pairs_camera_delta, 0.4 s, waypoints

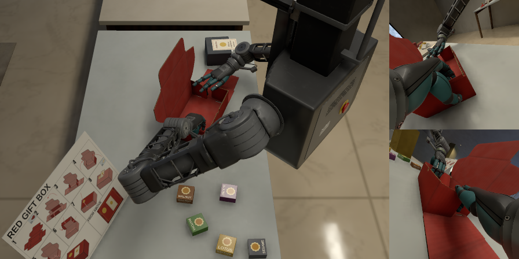R 83 -154 1947, -34 82 46, -74 7 -67, 0, tips 47 105 76, 27 143 96, 5 78 124, -17 148 93. L 17 17 1764, 16 54 83, -35 82 -46, 43, tips 15 -20 124, 21 -77 125, 4 -79 125, -12 -82 122. Base. Camera 1416, 1 -64 -77

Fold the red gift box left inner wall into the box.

R: position x=+6 y=+13 z=+8 rotation rx=+0.9 ry=+0.3 rz=-0.5 thumb thumb_x=+5 thumb_y=-4 thumb_z=+4 index index_x=+0 index_y=+0 index_z=+1 middle middle_x=+0 middle_y=+1 middle_z=+0 ring ring_x=-1 ring_y=-4 ring_z=+4 | L: position x=+1 y=+5 z=+0 rotation rx=-0.8 ry=+0.8 rz=+0.0 grip=-20 thumb thumb_x=+1 thumb_y=-7 thumb_z=-1 index index_x=+0 index_y=+6 index_z=+0 middle middle_x=+0 middle_y=+3 middle_z=-1 ring ring_x=+0 ring_y=+1 ring_z=+0 | base forward=+0 left=+0 turn_left=+0.0
